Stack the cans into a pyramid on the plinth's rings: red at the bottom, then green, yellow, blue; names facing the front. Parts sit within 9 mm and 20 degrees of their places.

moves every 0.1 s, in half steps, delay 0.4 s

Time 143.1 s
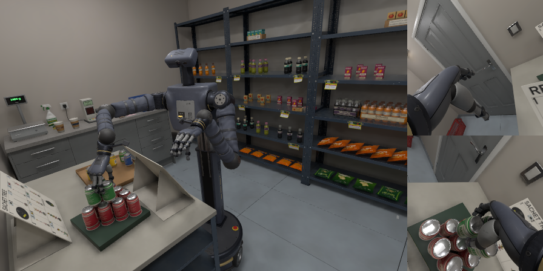C519 R381621455500600500481500402058t515510624i524584625m506583625r490541565l479539558e354560553 L468587448474582449536557573096t515512623i521394624m504394625r487393622l472396602e523631512

R500450502t500499500e498472502
R500416502e497454507
R502390500e500444508
R502382502500496500500
R501396516498488500500
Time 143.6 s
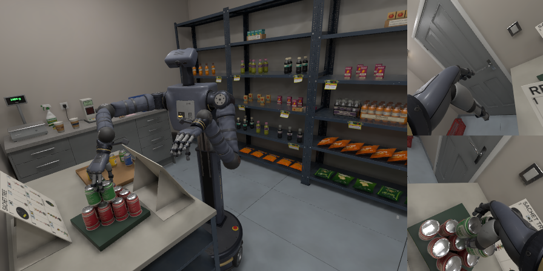C519 R381613456499600500481500402062t515508624i524585625m506585625r490540566l478539560e353557554 L468587448474582449536557573096t515512623i521394624m504394625r487393622l472396602e523631512

R500420541496476499500
R496450574496466499500
R494478607496458499500e446502602
R494496629496456499500
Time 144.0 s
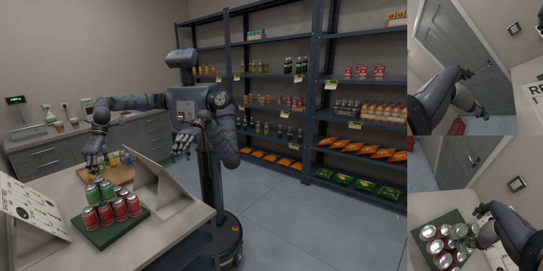C519 R381592457499600499485499401062t515508624i524585625m506585625r490540566l478539560e353547556 L468587448474582449536557574096t515512623i521394624m504394625r487393622l472396602e523631512

R498500639496456499500
R498502639496456499500
R498502639497454496500
R498504637497454496500
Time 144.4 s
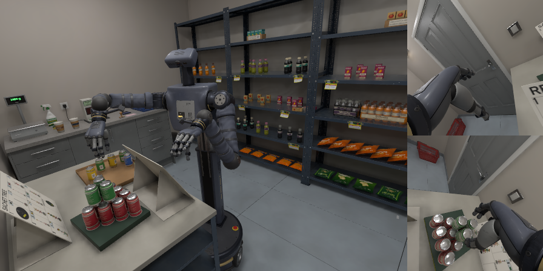C519 R380586478500600495514495401062t515508624i524585625m506585625r490540566l478539560e342547576 L468587448474582449536557573096t515512623i521394624m504394625r487393622l472396602e523631512

R496506637497456496500
R496520639497456496500
R496544639497454496500
R496570639499454496500
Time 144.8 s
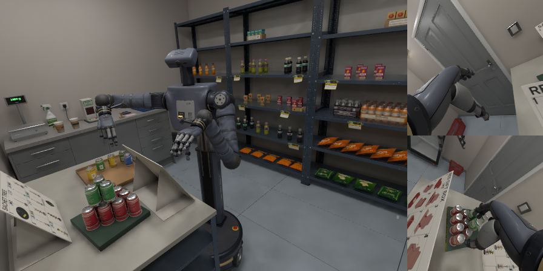C519 R380586511504600491549491413062t515508624i524585625m506585625r490540566l478539560e337553605 L468587448474582449536557573096t515512623i521394624m504394625r487393622l472396602e523631512

R496590637499456494500
R497600631499456494500e550504602
R497602623499456494500e545502575 Le500500500
R498604596501460494500e524500542
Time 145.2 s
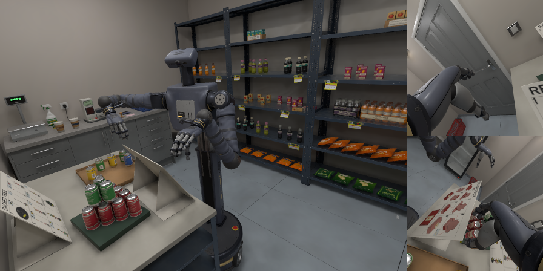C519 R379594537508599491571488431062t515508624i524585625m506585625r490540566l478539560e343558633 L468587448474582449536557573096t515512623i521394624m504394625r487393622l472396602e523631512

R497604558501470496500
R497602529502480498500
R498596509
R500576502
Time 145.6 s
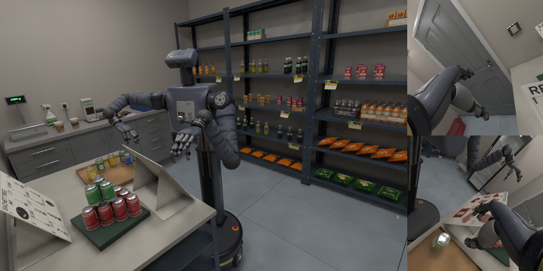C519 R379615562515599492588483457062t515508624i524585625m506585625r490540566l478539560e352558650 L468587448474582449536557573096t515512623i521394624m504394625r487393622l472396602e523630512

R500546502
R500522502
hold
hold
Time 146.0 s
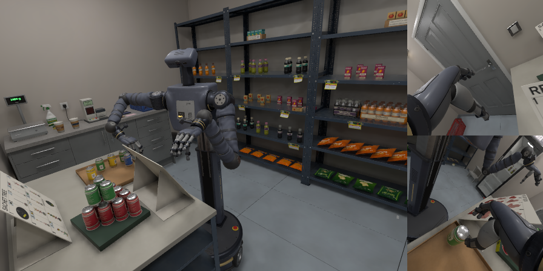C519 R379635566517598494592482465062t515508624i524585625m506585625r490540566l478539560e348559645 L468587448475582449536557574096t515512623i521394624m504394625r487393622l472396602e523631512

hold
hold
hold
R500500498
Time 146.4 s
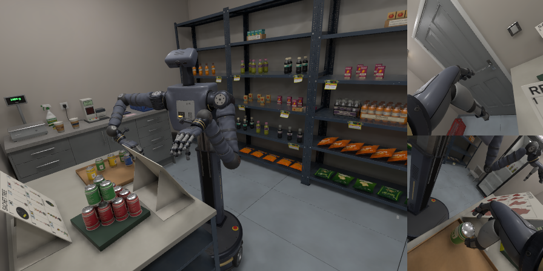C519 R379638566516598494592482464062t515508624i524585625m506585625r490540566l478539560e348559644 L468587448474582449536557573096t515512623i521394624m504394625r487393622l472396602e523631512

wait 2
R500498500
hold
R500504500
R500528500
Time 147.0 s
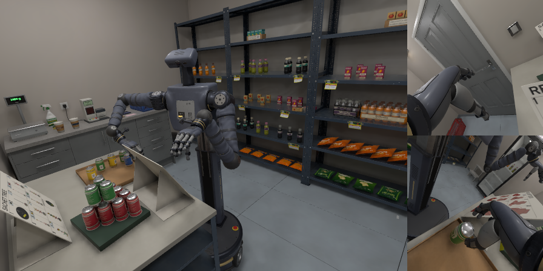C519 R378638565516598494592482464062t515508624i524585625m506585625r490540566l478539560e348559644 L468587448474582449536557573096t515512623i521394624m504394625r487393622l472396602e523631512

R500552500t500502500i499499500m500499500
R500554500t500501500
R500544500t500504500i500495500m500496500
R500526502t500512500i500488500m500488500
